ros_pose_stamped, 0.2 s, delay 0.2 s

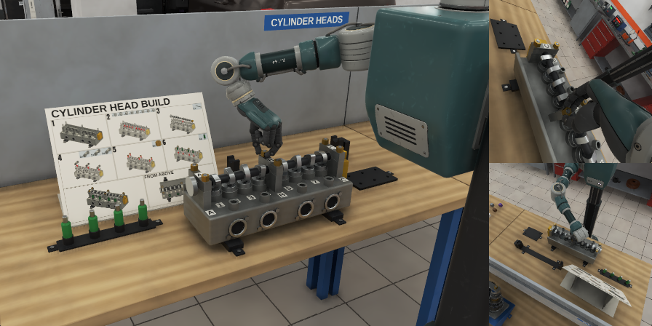R 507 51 175, 1 1 -100, -78 -62 -1, 12, tips 14 32 125, 24 61 126, 6 58 126, -10 40 66, -21 39 60. Base. Camera -424 635 640, 79 -45 -42, -48 -88 3
pose: {position: {x: 0.5071, y: 0.0506, z: 0.1754}, orientation: {x: -0.901, y: 0.435, z: -0.002, w: 0.005}}
gripper: {position: 0.0124}
thumb: {thumb_x: 0.0144, thumb_y: 0.0325, thumb_z: 0.1248}
index: {index_x: 0.0237, index_y: 0.0612, index_z: 0.1261}
middle: {middle_x: 0.0064, middle_y: 0.0585, middle_z: 0.1258}
ring: {ring_x: -0.0098, ring_y: 0.0400, ring_z: 0.0661}
little: {little_x: -0.0212, little_y: 0.0390, little_z: 0.0596}
base: {forward: 0.0000, left: 0.0000, turn_left: 0.000}

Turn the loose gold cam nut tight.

pose: {position: {x: 0.5084, y: 0.0501, z: 0.1753}, orientation: {x: -0.745, y: 0.667, z: 0.001, w: 0.006}}
gripper: {position: 0.0000}
thumb: {thumb_x: 0.0178, thumb_y: 0.0564, thumb_z: 0.1148}
index: {index_x: 0.0217, index_y: 0.0486, index_z: 0.1211}
middle: {middle_x: 0.0054, middle_y: 0.0475, middle_z: 0.1194}
ring: {ring_x: -0.0098, ring_y: 0.0400, ring_z: 0.0631}
little: {little_x: -0.0207, little_y: 0.0390, little_z: 0.0565}
